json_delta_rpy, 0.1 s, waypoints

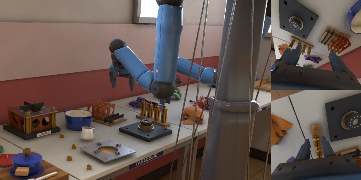R 454 52 136, 0 0 -100, -51 86 0, 37. L 405 297 228, 34 -25 -91, 59 81 0, 86. Base. Camera -1261 707 613, 94 -27 -23, -26 -96 7

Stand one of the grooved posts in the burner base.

{"right": {"position": {"x": 0.0, "y": -0.8, "z": 0.6}, "rotation": {"roll": 0.2, "pitch": -0.1, "yaw": -0.2}}, "left": {"position": {"x": -0.1, "y": -0.2, "z": 0.1}}, "base": {"forward": 0.0, "left": -0.1, "turn_left": 0.0}}
